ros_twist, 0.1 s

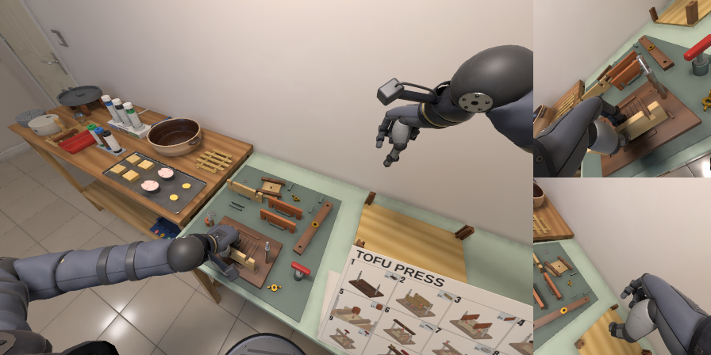R 514 -220 1223, 0 0 -100, 100 0 0, 31, tips 15 15 124, 15 79 126, 6 44 74, -10 40 66, -21 39 60. L 387 146 903, 3 3 -100, -93 38 -1, 5, tips 15 -37 124, 24 -57 125, 6 -57 125, -10 -43 56, -22 -42 51. Base. Camera 130 8 1514, 69 7 -72, 10 -99 0

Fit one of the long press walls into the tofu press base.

right_twist: {linear: {x: 0.000, y: 0.000, z: 0.000}, angular: {x: 0.00, y: 0.00, z: 0.00}}
right_gripper: {position: 0.031}
right_thumb: {thumb_x: 0.000, thumb_y: 0.000, thumb_z: 0.000}
right_index: {index_x: 0.000, index_y: 0.000, index_z: 0.000}
right_middle: {middle_x: 0.000, middle_y: 0.000, middle_z: 0.000}
right_ring: {ring_x: 0.000, ring_y: 0.000, ring_z: 0.000}
right_little: {little_x: 0.000, little_y: 0.000, little_z: 0.000}
left_twist: {linear: {x: -0.008, y: -0.001, z: -0.022}, angular: {x: -0.02, y: -0.04, z: 0.00}}
left_gripper: {position: 0.000}
left_thumb: {thumb_x: 0.000, thumb_y: 0.000, thumb_z: 0.000}
left_index: {index_x: 0.000, index_y: 0.000, index_z: 0.000}
left_middle: {middle_x: 0.000, middle_y: 0.000, middle_z: 0.000}
left_ring: {ring_x: 0.000, ring_y: 0.000, ring_z: 0.000}
left_little: {little_x: 0.000, little_y: 0.000, little_z: 0.000}
cmd_vel: {linear: {x: 0.000, y: 0.000}, angular: {z: 0.00}}
